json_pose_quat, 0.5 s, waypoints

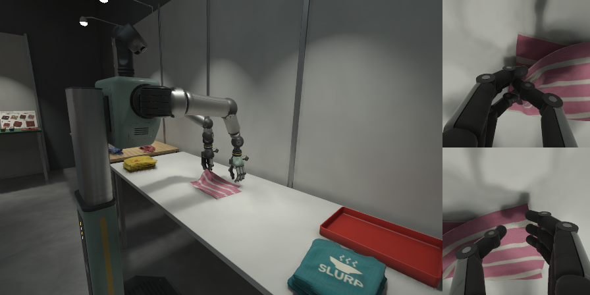R 641 -97 56, -2 1 -100, -3 -100 0, 30, tips 0 -25 145, 23 23 147, 0 23 146, -23 23 147. L 586 112 72, 0 -1 -100, 0 -100 1, 0, tips 0 3 142, 23 7 141, 0 -13 149, -23 8 141. Base. Camera -274 -970 533, 65 72 -22, 74 -67 1
{"right": {"position": [0.641, -0.097, 0.056], "rotation": [0.002, -1.000, 0.017, 0.008], "gripper": 0.030, "thumb": [0.000, -0.025, 0.145], "index": [0.023, 0.023, 0.147], "middle": [0.000, 0.023, 0.146], "ring": [-0.023, 0.023, 0.147]}, "left": {"position": [0.586, 0.112, 0.072], "rotation": [0.003, 1.000, 0.002, -0.001], "gripper": 0.000, "thumb": [0.000, 0.003, 0.142], "index": [0.023, 0.007, 0.141], "middle": [0.000, -0.013, 0.149], "ring": [-0.023, 0.008, 0.141]}, "base": [0.000, 0.000, 0.000]}

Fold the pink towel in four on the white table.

{"right": {"position": [0.648, -0.095, 0.040], "rotation": [0.004, -0.996, -0.092, 0.008]}, "left": {"thumb": [0.000, -0.013, 0.132], "index": [0.023, 0.007, 0.140], "middle": [0.000, 0.007, 0.140], "ring": [-0.023, 0.009, 0.141]}}
